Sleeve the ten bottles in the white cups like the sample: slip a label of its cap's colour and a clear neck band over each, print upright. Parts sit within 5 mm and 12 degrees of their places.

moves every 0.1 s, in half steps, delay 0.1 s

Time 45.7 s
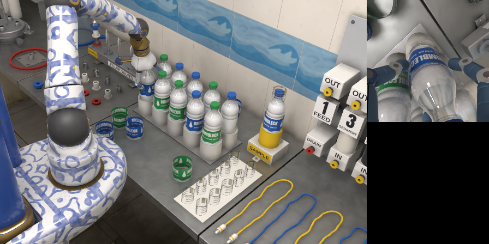C539 R475717586510597523541475588071t500458646i538522647m462522647e423615519

R492434489494494501500t500493500
R483448477491492500500i503502500e482474466
R473472462489490501500e480474463
R460498451488490504500e481476460
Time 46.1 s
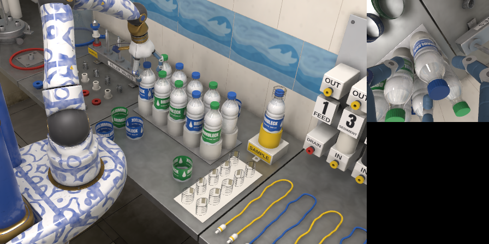C539 R472704581509598519537479590083t500451646i543524647m457525647e421610511

R449522443488488504500
R441546445486486503500
R439564458484486504500
R444578471485486506500
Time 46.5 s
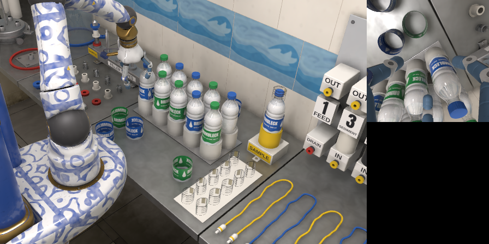C539 R460711569505599511529488595083t500451646i543525647m457525647e417608507

R456586480487486505500
R470586486487488505500e487534543
R483580493491492505500e492536545
R492566498496494505500
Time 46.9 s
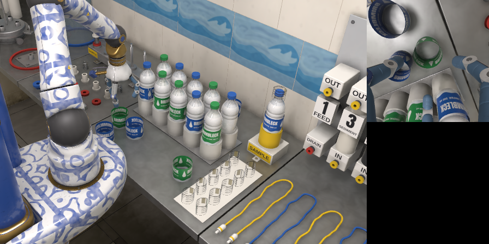C539 R451729565501600501520499598083t500451646i543525647m457525647e415615516

R500548500
R501530502
hold
hold
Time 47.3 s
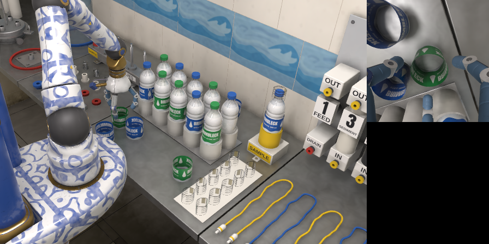C539 R450738565500600500518500598083t500451646i543525647m457525647e416618520

hold
R503502501
R503508501t500505501i496498500m504498500
R503516501
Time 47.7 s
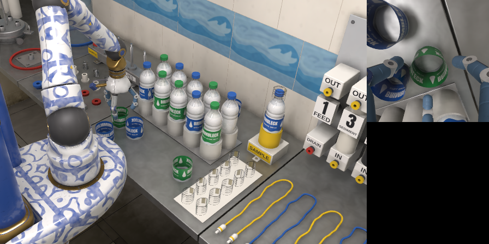C539 R450738565500600500518500598081t500452646i543524647m457524647e416618520

R501522502t500505500i496498500m504498500
R501522502t500505500i496498500m504498500
R501516502t500505500i495497500m504497500
Rt500505500m504497500
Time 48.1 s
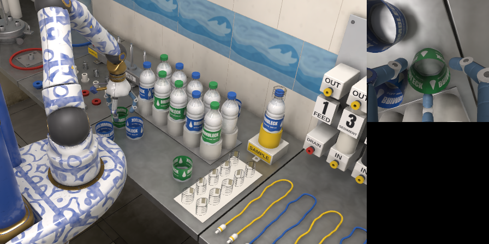C539 R450742565500600500518500598069t500459647i537521647m462522647e416620523

Rt500505500i495497500m504497500
Rt500506500i495497500m505498500
Rt500503499i496498499m503498499
Rt500502499i497498499m503498499
R503488501
R503466501
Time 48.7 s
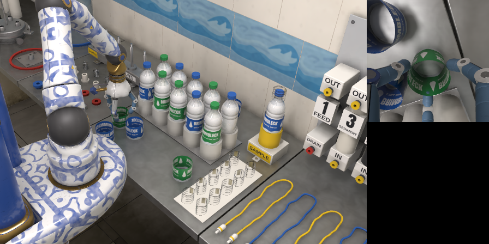C539 R450742565500600500518500598064t500461647i535520647m464520647e416620522

R502438504
R506414506e486462453
R509400509
R512398514
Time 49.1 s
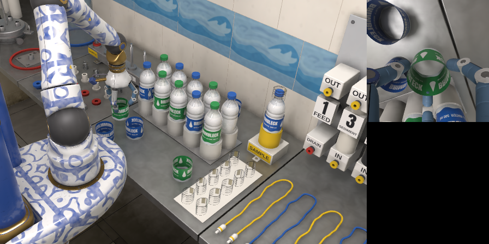C539 R451726565500600501518499598064t500461647i535520647m464520647e415612513

R519400519
R524402524
R529402530e509488482
R537406535
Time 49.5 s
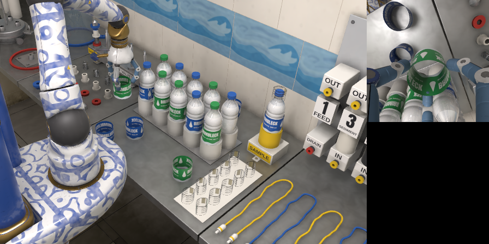C539 R454704569500600501518499598064t500461647i535520647m464520647e418607507

R542410541
R550418548
R559430555
R565444563
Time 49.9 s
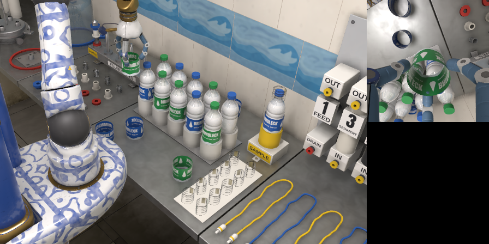C539 R464684578500600500518500598064t500461647i535520647m464520647e423610512

R573462570
R580484573
R580508571
R577530564
